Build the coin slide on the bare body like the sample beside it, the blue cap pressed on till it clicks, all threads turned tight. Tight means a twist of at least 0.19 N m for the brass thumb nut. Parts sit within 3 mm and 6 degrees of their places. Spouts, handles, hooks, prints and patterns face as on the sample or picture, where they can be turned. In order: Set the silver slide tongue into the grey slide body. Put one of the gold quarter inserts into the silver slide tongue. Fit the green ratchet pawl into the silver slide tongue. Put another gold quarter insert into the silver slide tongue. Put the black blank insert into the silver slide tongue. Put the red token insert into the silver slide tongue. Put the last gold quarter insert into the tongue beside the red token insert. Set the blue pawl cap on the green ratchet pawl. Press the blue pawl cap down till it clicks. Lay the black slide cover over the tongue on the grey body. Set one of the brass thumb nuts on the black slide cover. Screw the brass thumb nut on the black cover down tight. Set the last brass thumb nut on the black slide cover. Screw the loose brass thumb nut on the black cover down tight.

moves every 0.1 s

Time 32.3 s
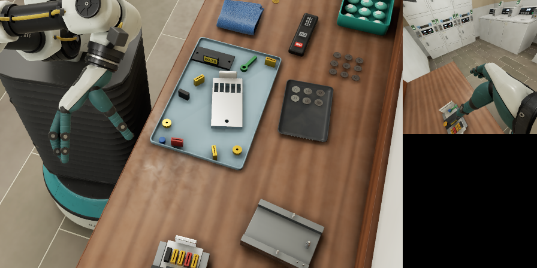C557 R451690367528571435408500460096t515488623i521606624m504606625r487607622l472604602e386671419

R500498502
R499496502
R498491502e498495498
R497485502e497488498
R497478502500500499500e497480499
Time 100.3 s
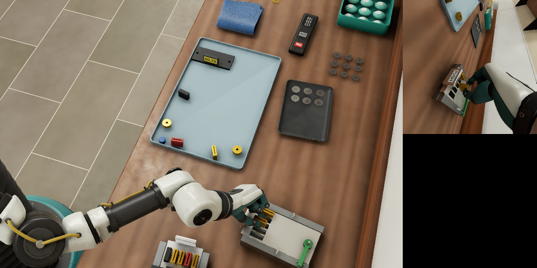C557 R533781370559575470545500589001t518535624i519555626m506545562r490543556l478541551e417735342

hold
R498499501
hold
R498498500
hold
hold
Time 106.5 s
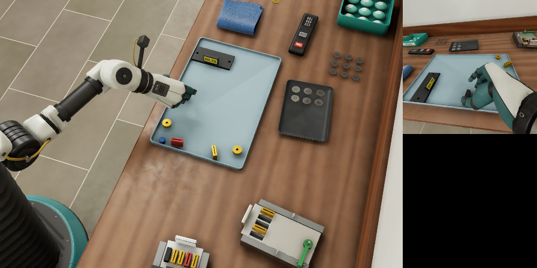C557 R484784473534574557586500449028t515517624i516576626m506543574r490540566l479539560e384759409

hold
R499499500501500500500
hold
hold
R499502499
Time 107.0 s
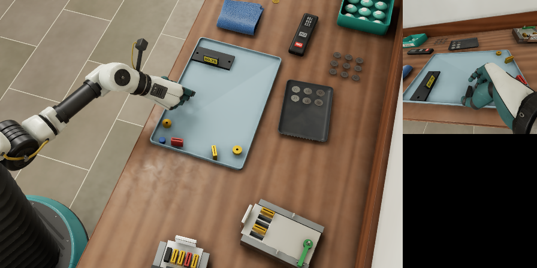C557 R484786474536573558585500447028t515517624i516576626m506543574r490540566l479539560e383759409

R500507498t500505500i500494500
R500510498
R499508499500499499500t500505500i500494500
R499504500t500504500i500494500
Rt500504500i500494500
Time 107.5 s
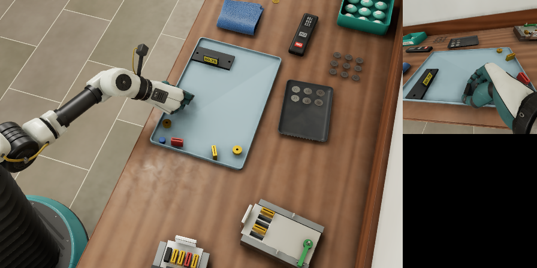C557 R484791473536573558585500448019t515522624i516569626m506543574r490540566l479539560e383759408

Rt500504500i500493500
R498499500t500505499i500494498
Rt500511497i501489496m500500497r500500497l500500498
Rt501517496i502484495l501500497
Rt501516496i502485496m500500497r500500497
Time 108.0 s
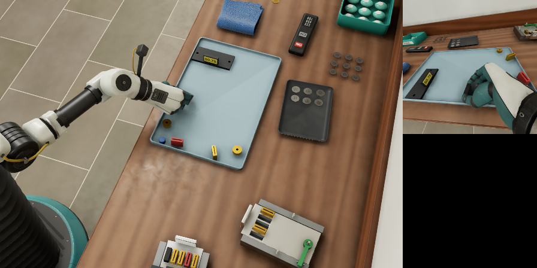C557 R484791474536573558585500448016t515524624i515567625m506543572r490540564l479539558e383759408

R499498500t501516496i502485496m500500497r500500497l501501497
Rm500500497r500500497
Rm500500497r500500497l500500498
Rm500500497r500500497l500500498
hold
Ri502484495m500500497r500501498l500501498
hold
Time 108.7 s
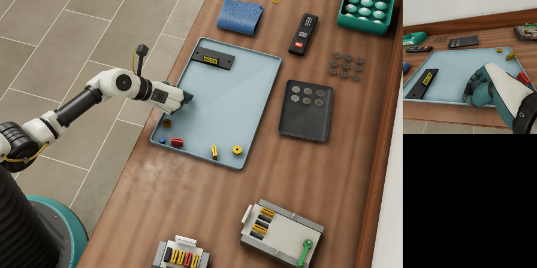C557 R484791474536573558586500448016t515524624i515567625m507543566r490540558l479540553e383759408

hold
R501483494m500501498r499501499l500501499
R504468487
R510462474
R515468462t500516496m500501499r500501499l500501499
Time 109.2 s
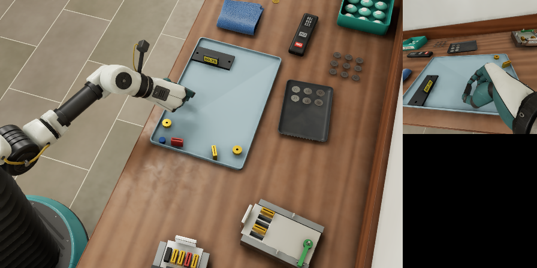C557 R486781468536573559585500448017t515524624i515566625m507544563r490542557l478541552e384760405

R519475454500499500500
R520482451
R520488449500499500500
R520490449500499500500
R520492449
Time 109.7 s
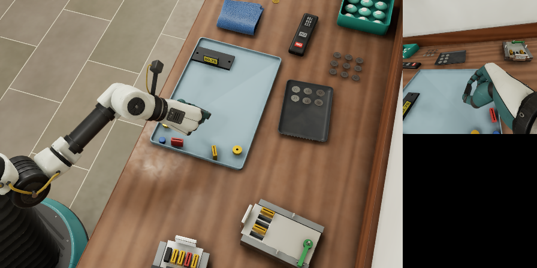C557 R497773443534573559586500450017t514524624i515566625m507545563r490542556l478542551e395761383

R521494448499499500500
R521496448
R521497448500499500500
R520498448500499500500
R521498447500498500500
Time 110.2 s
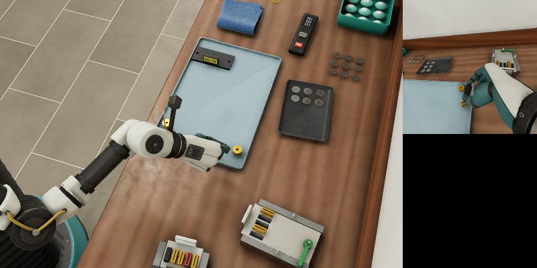C557 R509772416533573560587500451017t514524624i515566625m507545563r490542556l478542551e404753355

R521498448
R521497447
R520498448500499499500
R520498449
R521498448500499500500
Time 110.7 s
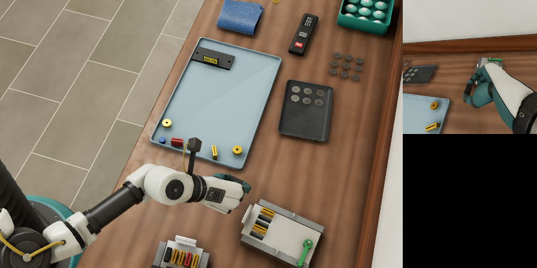C557 R520772389532573561589500454017t514524624i515566625m507545563r490542556l478542551e410737334

R521499448499499500500
R521503449
R519509453500499500500
R514518465
R507524480
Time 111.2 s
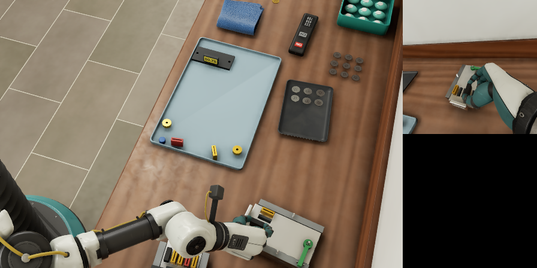C557 R531777365530573562590500456017t514524624i515566625m507545562r490542556l478542551e415729331

R501519493
hold
hold
hold
hold
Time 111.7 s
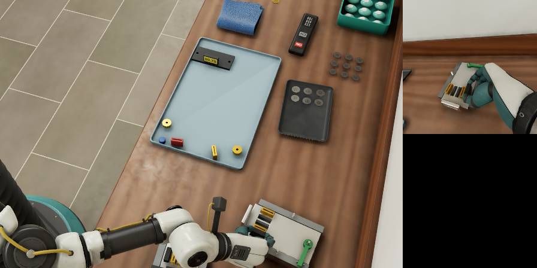C557 R532782363530573561589500455017t514524624i515566625m507545562r490542556l478542551e415732334

hold
R497498502
hold
hold
R497497501
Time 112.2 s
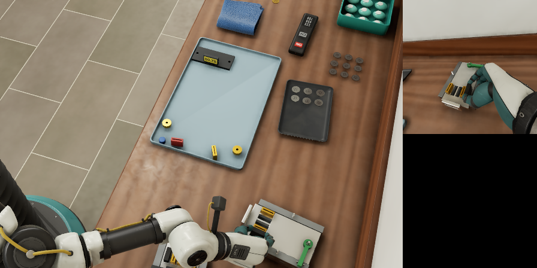C557 R532782363530573561589500455017t514524624i515566625m507545562r490542556l478542551e415732334

hold
hold
R498498501
R498500501500500499500
R497501502
R497503501
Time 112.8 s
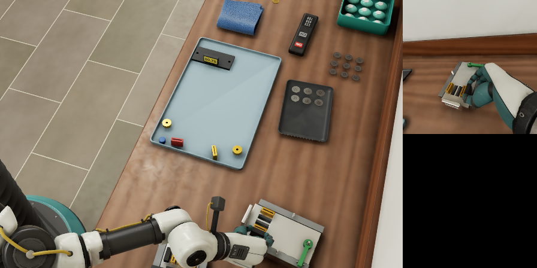C557 R531783363531573561589500455017t514524624i515566625m507545562r490542556l478542551e414732334

R498503501
R498504501
R498503502
R498498501t502516496i503486496r500501500
hold
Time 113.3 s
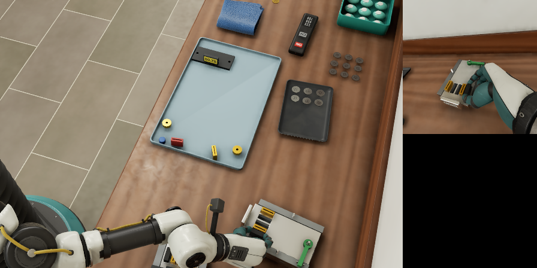C557 R531785363531573562589500455017t514524624i515566625m507545562r490542556l478542551e414734336

hold
hold
hold
hold
hold
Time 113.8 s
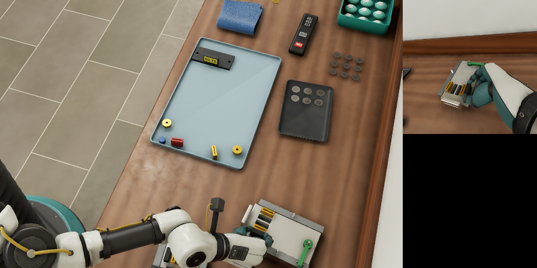C557 R531784363531573561589500455017t515524624i516566625m507545562r490543556l478542551e414733335

R498499500
R498501500
R497503501
R498504501
R498505501
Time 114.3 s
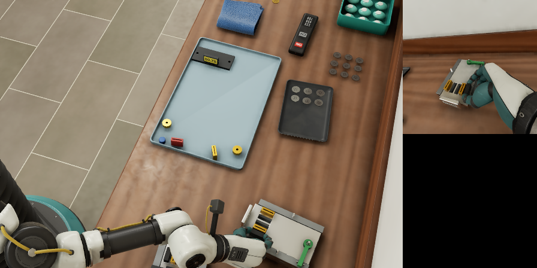C557 R531786363531573561590500455017t515524624i516566625m507545562r490543556l478542551e414734336

hold
hold
R498498501
hold
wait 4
Rt501512498i501490498
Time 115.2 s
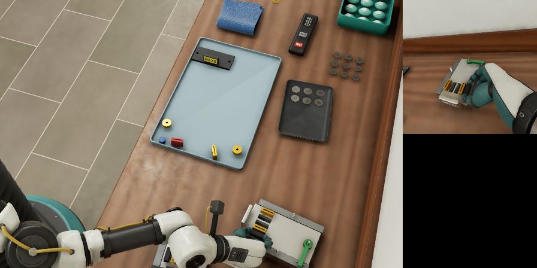C557 R531787363531573561589500455017t515524624i516566625m507545562r490543556l478542551e415735337

Rt500503499i500497499
Rt500499500i500501500
R498497501t500496500i500503500
hold
hold
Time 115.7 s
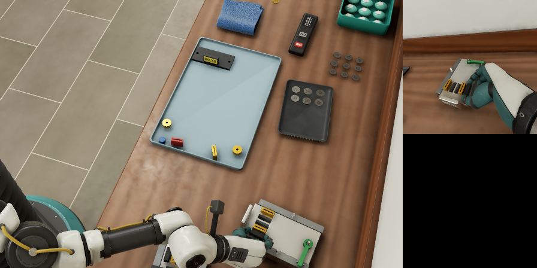C557 R531787363531573561589500455022t515521624i516570626m507545562r490543556l478542551e415735337

Rt500501500i500502500m500499504r500499502l500499501
Rt500501500m500499506r500500504l501498505
R497494501i499502500m500500506r500499504l500499503
R495482505500499500500m500500506r500497504l501499505
R490471512499498500500t499496500i499505500m500500505r500498504l501499504
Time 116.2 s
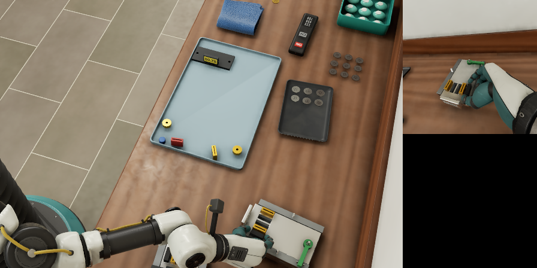C557 R531784364531573562590500456022t516521624i515572626m507544569r490541561l478540555e414733335

R480471526498497500500m500499504r500499505
R471479539498495501500l500499502
R467487545498494501500m500500502l500500502
R467492546498494501500r500500501
R467497546498495502500
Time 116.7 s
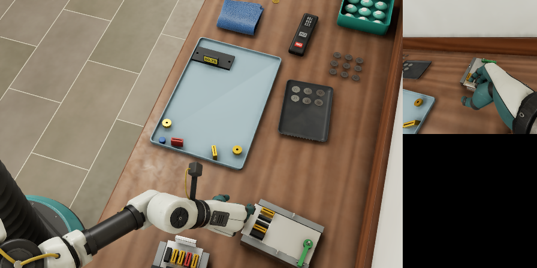C557 R518775382525575561593499463028t515517624i515576626m507544574r490540566l479539560e410729325

R466498546498494502500
R467498546498494501500
R467498546497494501500
R467498546497494501500
R467498546498494501500
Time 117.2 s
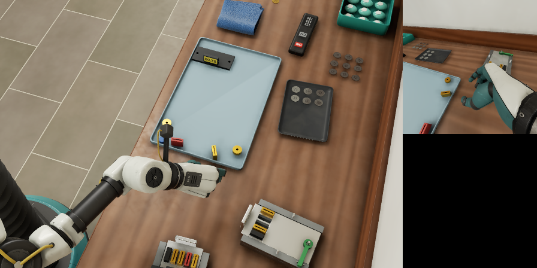C557 R500775405518579559596499472028t515517624i515577626m507544575r490540566l479539560e405741332

R468500546498494501500
R468503546497494501500
R468508546497494501500
R470513542498495501500
R478520531499496500500
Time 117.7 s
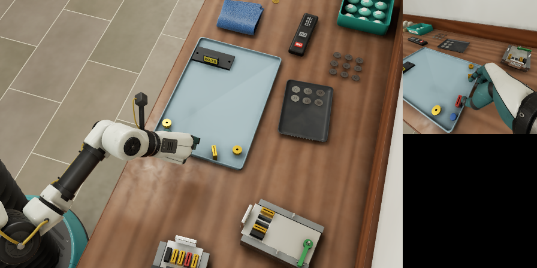C557 R484779428511581557598500481028t515517624i515577626m507544575r490540566l479539560e394759353

R486524520499498500500
R493516509
hold
hold
hold
